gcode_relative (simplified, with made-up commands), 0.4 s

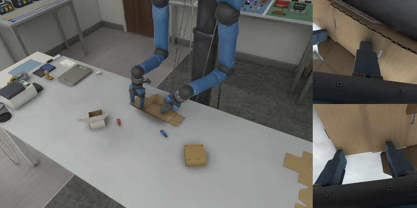R 437 -128 19, 17 0 -98, -3 100 0, 70. L 387 39 18, 28 -57 -77, -2 80 -60, 0. Base. Camera 1105 704 992, -52 -51 -68, -66 75 -6

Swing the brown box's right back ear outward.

T1 G91 G1 X-26.9 Y29.2 Z1.8
